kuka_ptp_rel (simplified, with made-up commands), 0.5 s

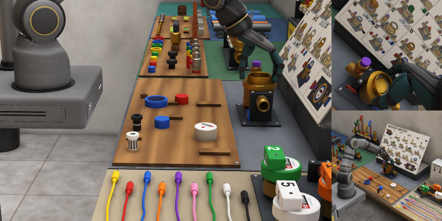R joints -28 30 -36 102 41 21 -28, 569 -5 920, -3 0 -100, 100 -8 -3, 61, tips 13 3 104, 20 76 106, 5 76 105. Torso joints 531. Base. Camera 389 -1261 1264, -3 95 -32, 100 3 0

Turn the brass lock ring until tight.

PTP_REL {A1 22.36, A2 15.88, A3 16.11, A4 -27.52, A5 -1.11, A6 41.46, A7 -50.74}
GRIP(60.4)
